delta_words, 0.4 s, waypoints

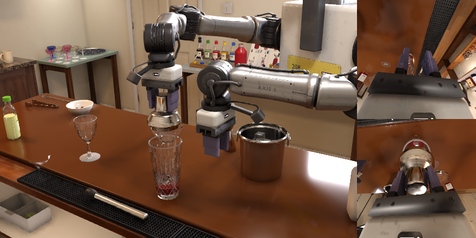R -53 353 1035, 0 100 0, -87 0 49, 47. L 75 427 911, 0 100 0, -59 0 -81, 32. Base. Camera 629, -1 36 93, 100 4 0

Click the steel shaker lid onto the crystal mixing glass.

R left 1 down 33 close 10 L right 0 B500500500
